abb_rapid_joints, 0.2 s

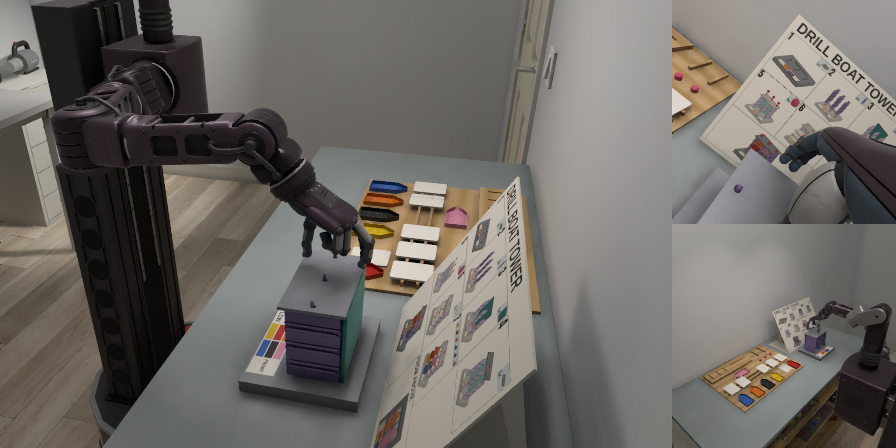R joints 110 75 -104 78 93 -58 7, 533 -451 989, 1 6 -100, 100 -4 0, 69, tips 13 -2 104, 20 80 106, 6 80 105, -8 34 55, -18 33 50. Torso joints 599. Base. Camera 687 -1151 1419, -19 86 -47, 98 22 1
MoveAbsJ [109.6,74.9,-104.3,78.5,93.1,-58.2,6.7], vmax, fine, tool0;
g_MoveTo 69.4;
Set_thumb [12.6,-2.0,104.5];
Set_index [19.7,80.0,105.6];
Set_middle [5.6,80.0,104.8];
Set_ring [-8.3,34.0,55.4];
Set_little [-17.6,32.7,50.4];
Set_torso [598.7];
Set_base [0.0,0.0,0.0];

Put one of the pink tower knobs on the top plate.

MoveAbsJ [112.3,71.7,-108.2,80.2,92.2,-56.9,12.0], vmax, fine, tool0;
g_MoveTo 48.9;
Set_thumb [12.6,10.0,104.5];
Set_index [19.7,69.0,105.6];
Set_middle [5.6,68.0,105.8];
Set_ring [-8.5,34.1,55.1];
Set_little [-17.3,32.6,50.0];
Set_torso [597.6];
